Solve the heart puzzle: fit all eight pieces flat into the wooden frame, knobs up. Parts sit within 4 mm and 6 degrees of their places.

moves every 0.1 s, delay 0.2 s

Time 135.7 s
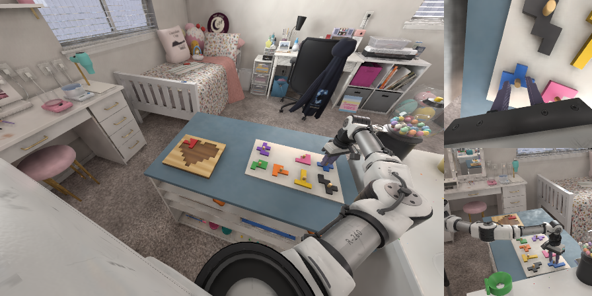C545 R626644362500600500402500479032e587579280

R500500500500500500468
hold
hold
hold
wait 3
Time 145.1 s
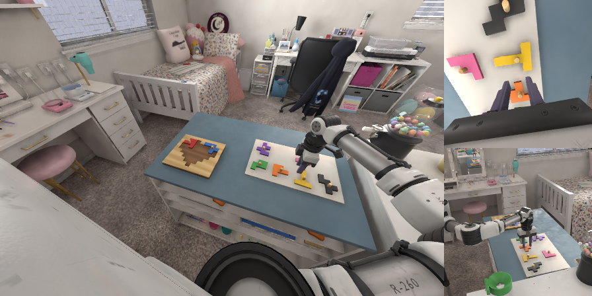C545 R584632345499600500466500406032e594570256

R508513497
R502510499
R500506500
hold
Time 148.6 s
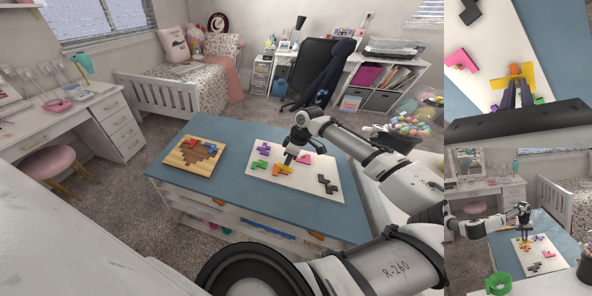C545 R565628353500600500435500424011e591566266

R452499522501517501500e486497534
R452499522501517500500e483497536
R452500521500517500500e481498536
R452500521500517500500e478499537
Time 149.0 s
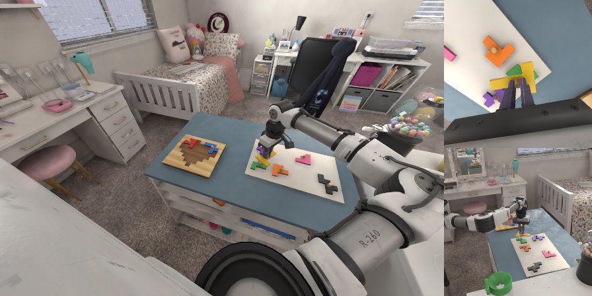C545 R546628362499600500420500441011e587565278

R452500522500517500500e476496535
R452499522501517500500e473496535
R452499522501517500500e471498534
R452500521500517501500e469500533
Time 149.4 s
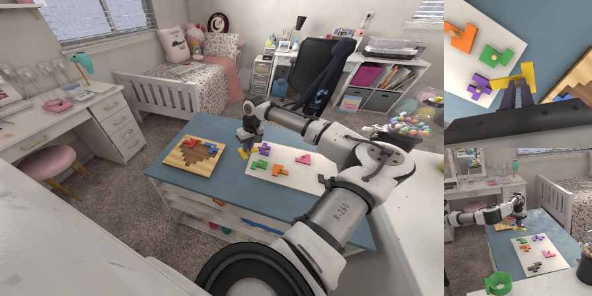C545 R525628371500600500407500463011e577564294

R452500521500517501500e467501532
R452499522501517500500e465501530
R452499522501517500500e462501529
R452500521501517500500e460501527
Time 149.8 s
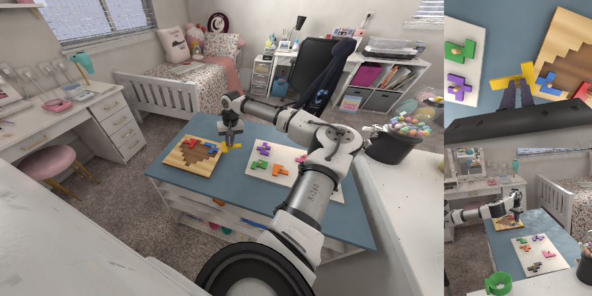C545 R502628382500600500400500492011e560563312

R452500521501517500500e458502525
R454500521501516500500e457502522
R458502519500515501500e459503518
R465505516500513501500
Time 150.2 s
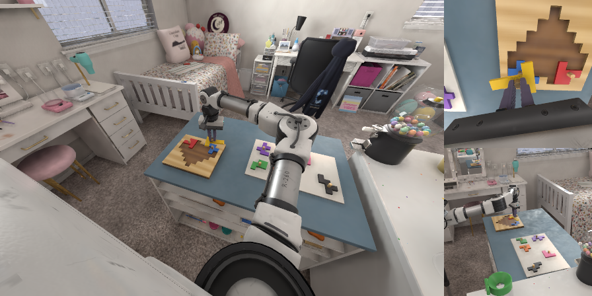C545 R481628391500600500401500517011e542564324

R472509512501510500500
R483512508501506500500
R492512504
R498509501
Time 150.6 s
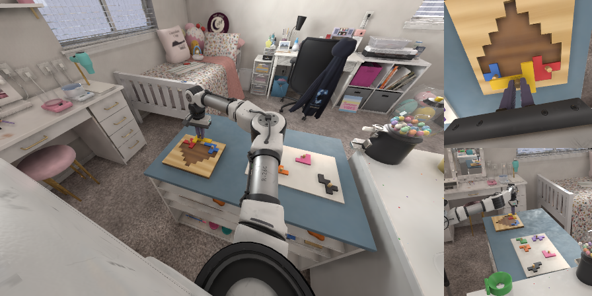C545 R469631397500600500405500532011e529567329

R500505500
hold
R500500500
hold
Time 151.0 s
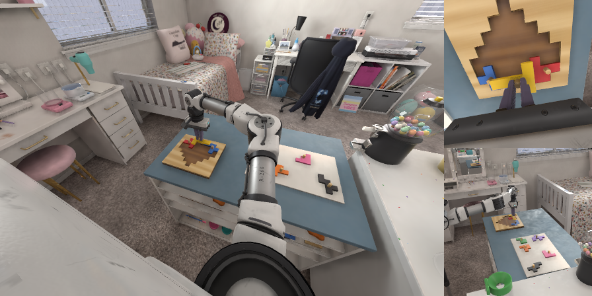C545 R468634397499600500405499532011e529569329

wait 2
R500506500
R500513501
R500517501
R500517500
R500512500
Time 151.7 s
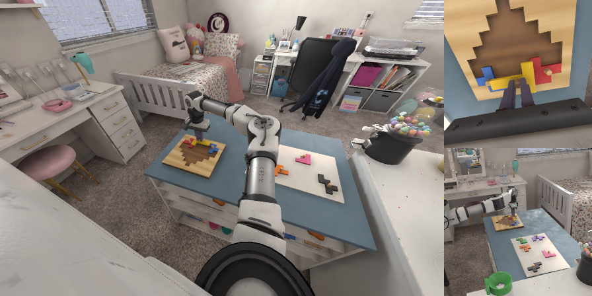C545 R468637397499600500405499532011e528570329

R500508500e500501500
R500506500
R500505500
R500505500
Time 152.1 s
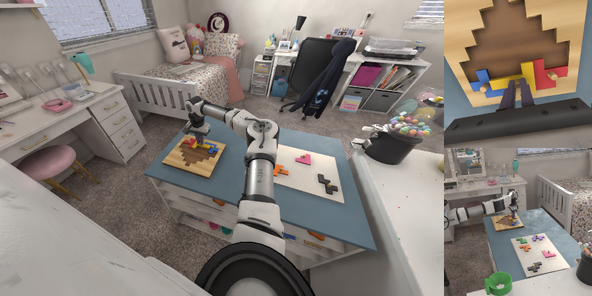C545 R468643397499600500405499532011e528573330

hold
R500502500
hold
hold
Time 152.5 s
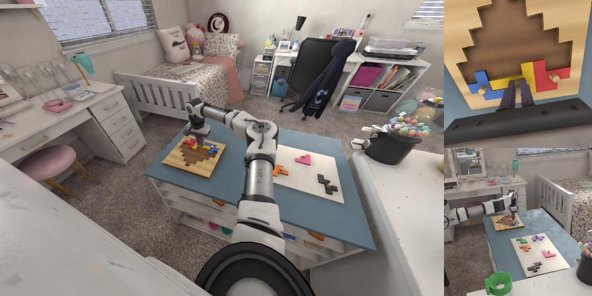C545 R468644397499600500405499532011e528574330

R500502500500501500521
hold
R500502500500500500500
hold
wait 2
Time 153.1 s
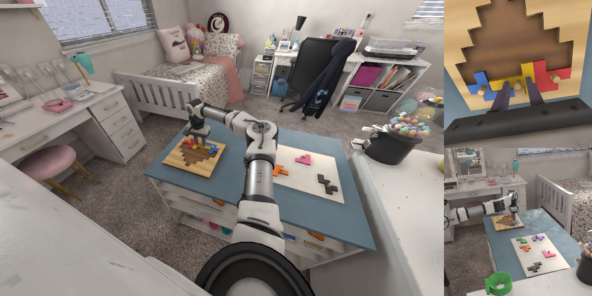C545 R468645397499600500405499533032e528574330

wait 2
R500492500
R502483500
R509474499500499500500
R518471497500498500500e515482494
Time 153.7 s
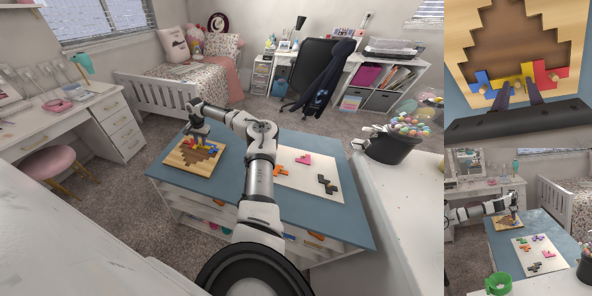C545 R469641397499600500406499533032e529573329

R533478494500497500500e527482489
R546488492500496500500
R552496491499495500500
R552499491499495500500
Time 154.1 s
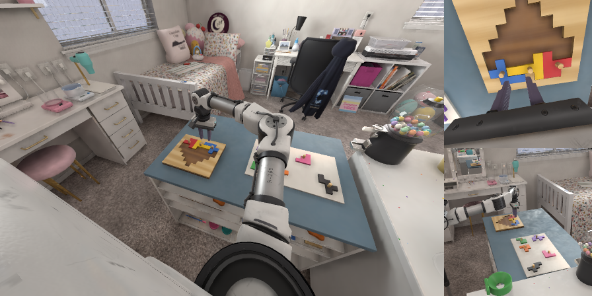C545 R482631395499600501404499529032e540566325

R552500491500495499500e535497481
R552500491500496499500e533495479
R552500491499496500500e531497478
R552500492499495500500e529501478
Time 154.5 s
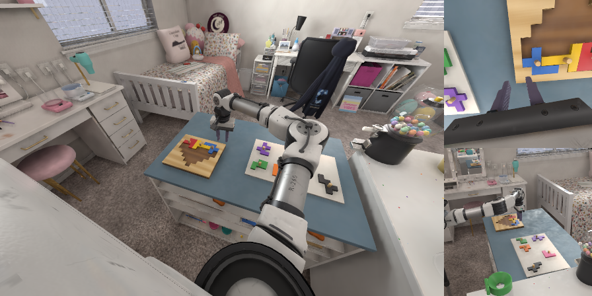C545 R505631391500600501402500522032e556565316

R552500492500495500500e527500478
R552500491500495500500e525499478
R553500491499495499500e523500477
R552500491499495499500e520501479
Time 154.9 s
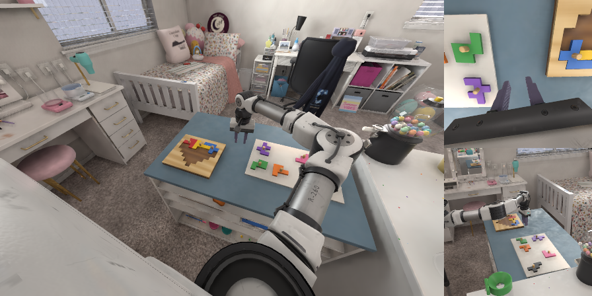C545 R527631387499600501401499514032e568565306

R552500491500496500500e519501479
R552499491500496500500e518501478
R552499491500495499500e515501481
R552500491500495499500e514503481
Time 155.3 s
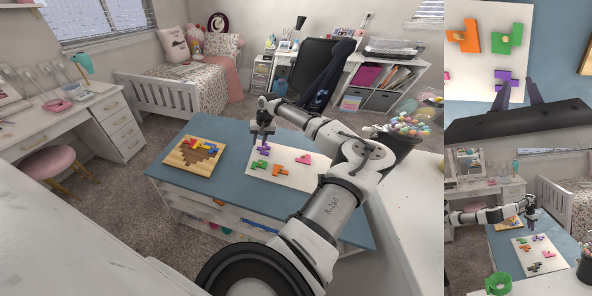C545 R550631383499600500400499507032e576566296

R553500491500495500500e512503484
R552500492500495500500e510503486
R552500491500496499500e509504487
R552501491500496499500e507504490
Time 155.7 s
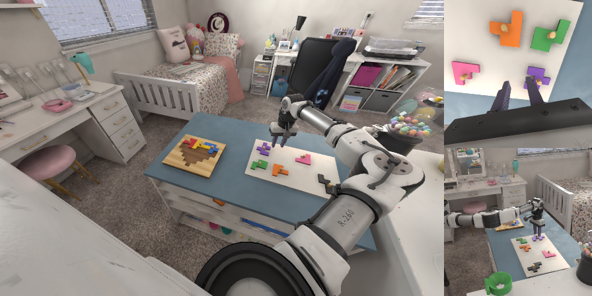C545 R573631379500600500400500499032e582567289

R550501491499495500500e504503493
R546502492499495500500
R539506494500497499500
R530511495500498499500
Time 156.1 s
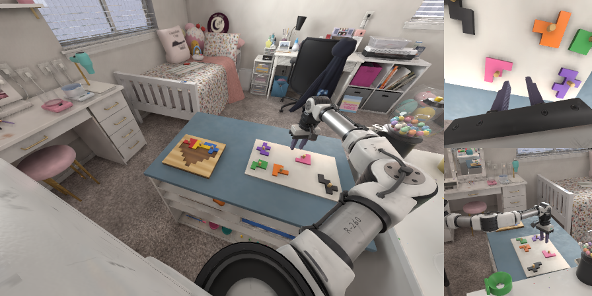C545 R595631375500600500400500492032e584569285

R518513497
R508513499500499500500
R502509500
R501505500
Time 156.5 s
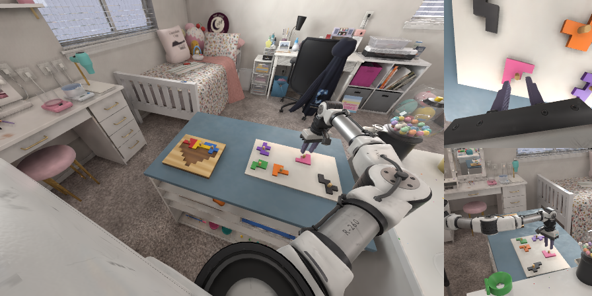C545 R603636374500600500401500490032e584573285

R500502500
hold
hold
hold
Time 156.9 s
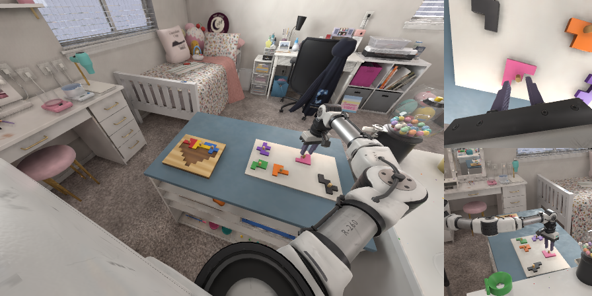C545 R603638374500600500401500490032e584574285

R500507500
R500514500e500505500
R500515500e500505500
R499511500e500503500
R499507500
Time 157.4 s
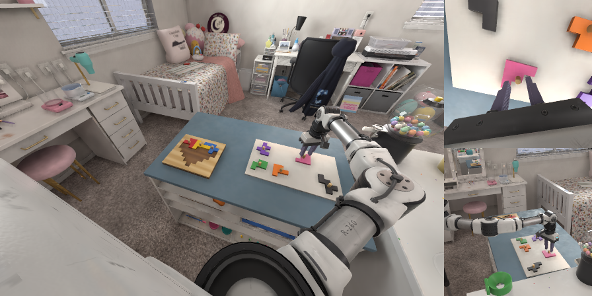C545 R603642374500600500401500490032e584575285

hold
hold
hold
R500500500500500500468
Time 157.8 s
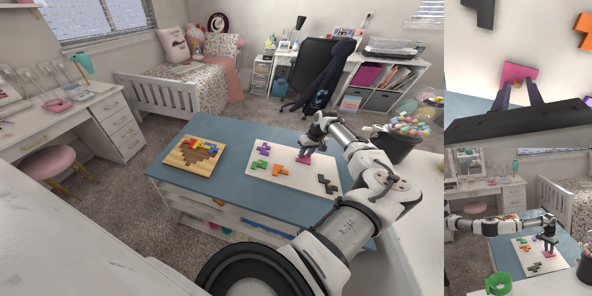C545 R603644374500600500401500490032e584576286

hold
hold
hold
hold
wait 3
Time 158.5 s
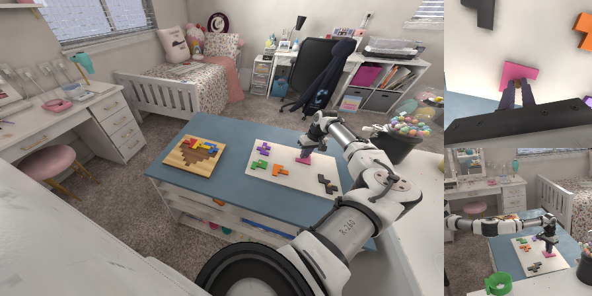C545 R603644374500600500401500490012e584576286

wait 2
R500492500
R499482500
R495470500500498500500
R487465500500496500500
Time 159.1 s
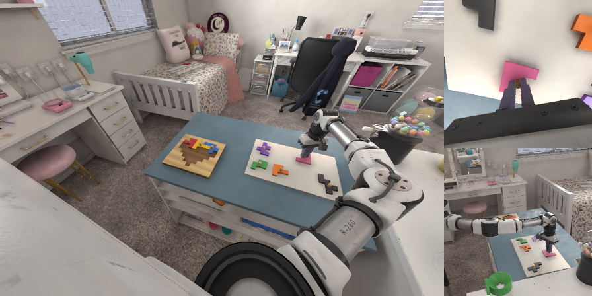C545 R603640374500600500401500490012e584574285

R470472499500491500500e501480494
R455483499500487500500
R447493499500484500500
R446498499500484500500
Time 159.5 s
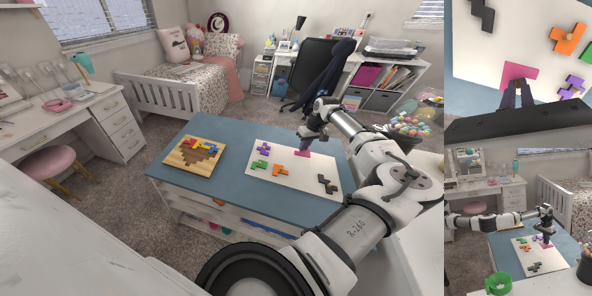C545 R594629374500600500402501480012e585568284

R446501499499484501500e497496504
R445500500499483501500e495495507
R445500500500483501500e494496510
R446500499500484500500
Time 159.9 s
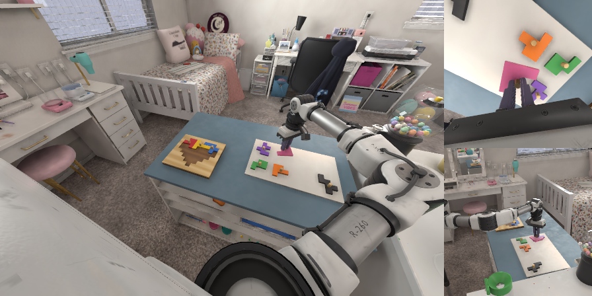C545 R568628373501600500411501454012e584565284

R446500498500484500500
R445500499500484500500e490500516
R446501499499484501500e487498519
R446500499499483501500e486499520
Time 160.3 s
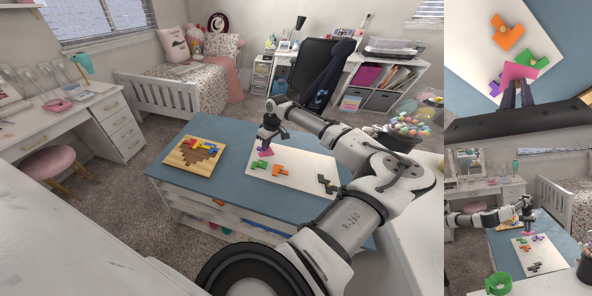C545 R544628373501600501425501434012e580565290

R446500499500483500500e485500520
R446500499500484500500e482499522
R446500499500484500500e479500524
R445500499500484500500e477502525
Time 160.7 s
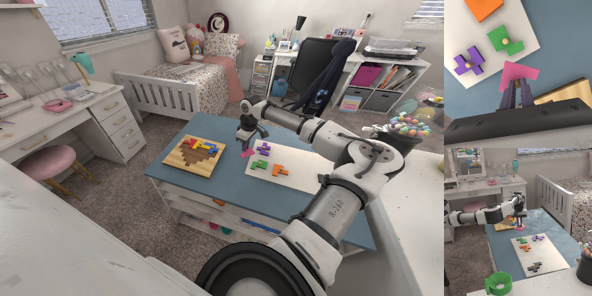C545 R520628372501600500444500417012e573564299

R445501499500484500500e475502525
R446500499500483501500e473503525
R446500499500483501500e471502524
R446500499500484500500e469501523
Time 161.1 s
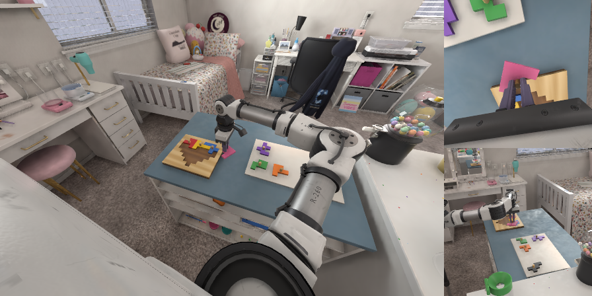C545 R496629372501600500466500406012e563565310

R446500499500484500500e466503523
R446500499500484500500e463502522
R447501499500484500500e462502520
R450502499500485500500e463503517
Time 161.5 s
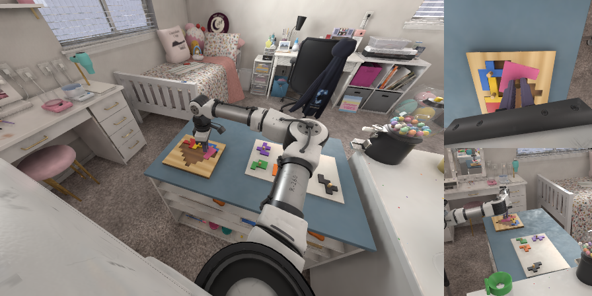C545 R473629372501600500490500400012e548566321

R458505499500487501500e469505513
R468509499500490501500
R480512500501494500500
R490513500
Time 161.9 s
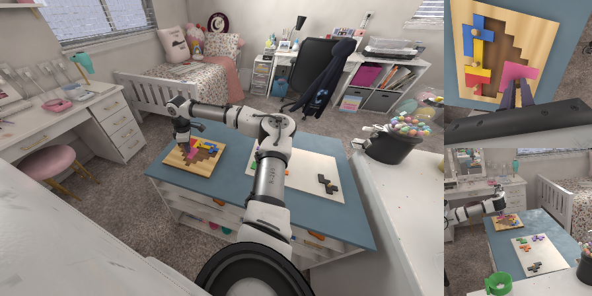C545 R455631371500600499510499401012e534568327

R497510500500499500500
R500505500
R500502500
hold
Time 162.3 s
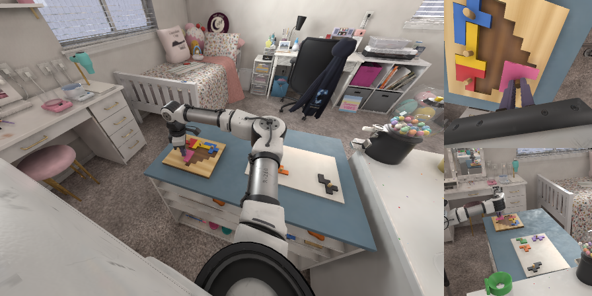C545 R452635371501600500513500401012e531570328

hold
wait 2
R501506499
R501512499500501500500
R501513499
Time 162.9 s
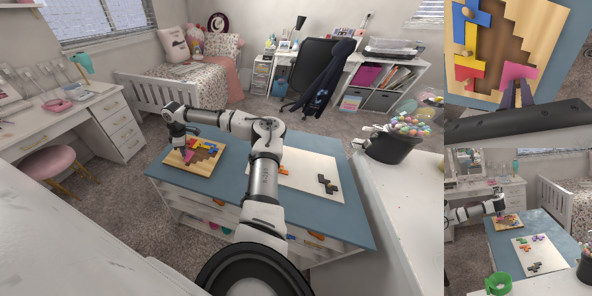C545 R452635371501600500513500401012e531570328

R500511500
R500509500
R500508500
R500506500e500500500
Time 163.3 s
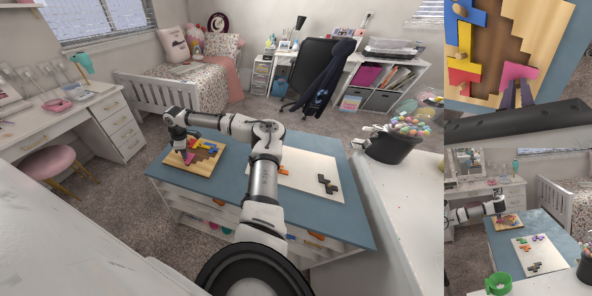C545 R452641371501600500512500401011e532574329

R500505499e500499500
R500503499
R500503500
hold
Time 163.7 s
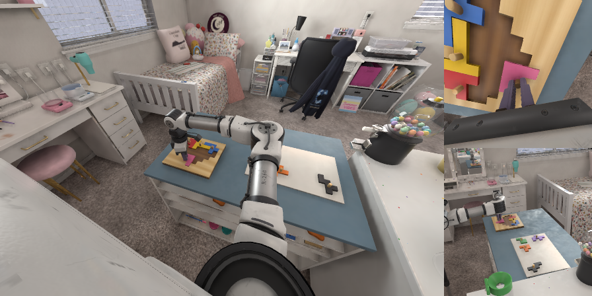C545 R452643371501600500512500401012e532574329

hold
R500502500500500500520
hold
hold
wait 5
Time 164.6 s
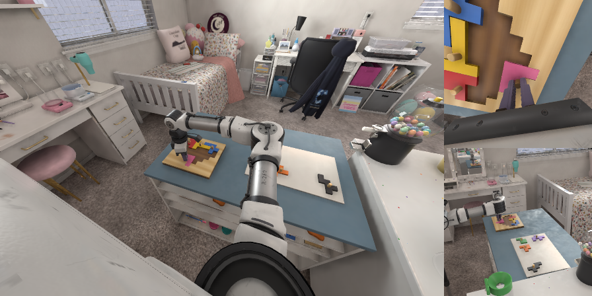C545 R452644371500600500512500401014e532575329

hold
hold
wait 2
R500492500
R501483500
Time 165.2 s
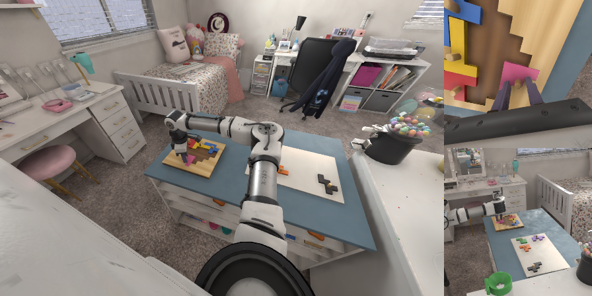C545 R452644371500600500512500401031e532575329

R509474499500503500500
R520471498500506500500e518482492
R535478497500509500500e530484487
R547488496500512500500e538490483
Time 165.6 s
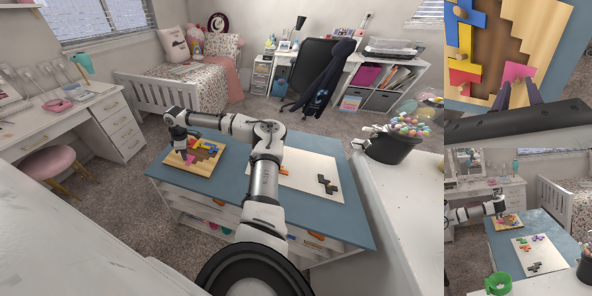C545 R455636371500600500509500400031e536569327

R553496496500514500500e542494479
R553499496500515500500e541497477
R553500495499515500500e538498476
R553500495499514500500e536498474
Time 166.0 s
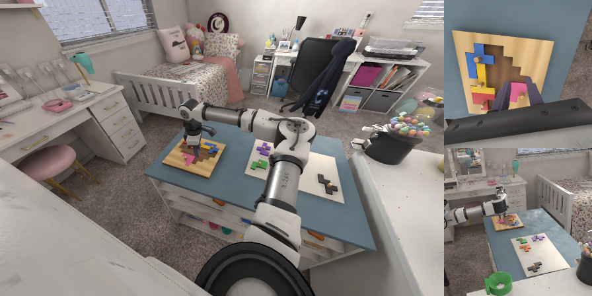C545 R475631369500600501490501400031e553566318

R553500495500514500500e534497472
R553500496500515500500e531498472
R553500496500514500500e529498471
R552500495500514500500e527498470
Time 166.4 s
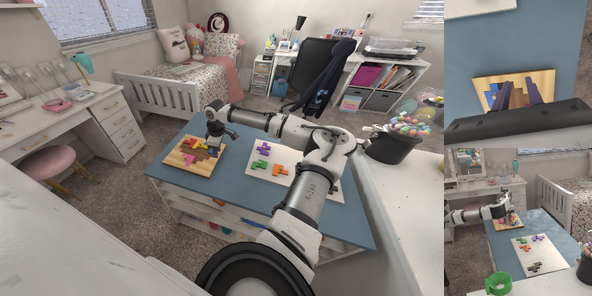C545 R498631367500600501469500405031e568565305

R553500495500514499500e524499471
R553500495499515499500e522500471
R551501495499514500500e518500474
R547502496500513500500e516501475
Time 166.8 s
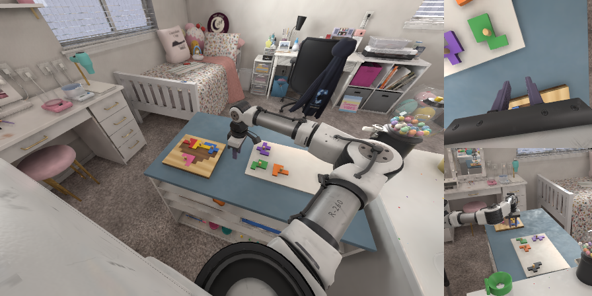C545 R518631365500600501451501413031e577565295

R540506497500511500500e512502480
R531511497500508500500
R519513498500505499500
R508513499
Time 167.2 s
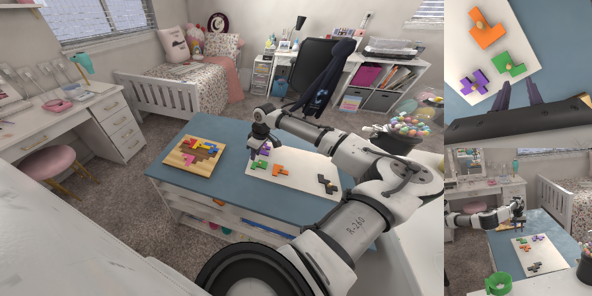C545 R540633363500600500434500425031e585566283

R502510500
R501506500
hold
hold
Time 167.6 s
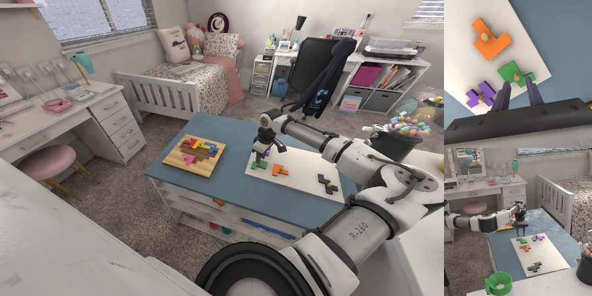C545 R544637362500600500432500427031e585568282

hold
R501507500
R502514500
R501516500
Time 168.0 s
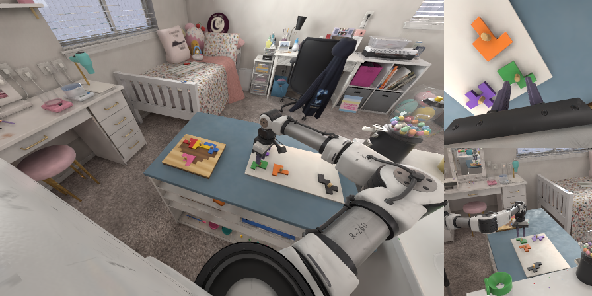C545 R544639362501600500432501427031e585569282

R500512500
R500507500
hold
hold
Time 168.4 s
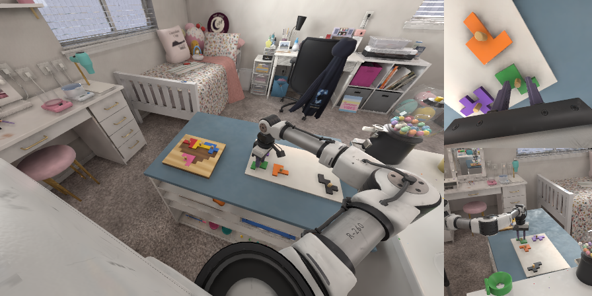C545 R544644362501600500432500427031e586572283

hold
R500500500500500500468
hold
hold
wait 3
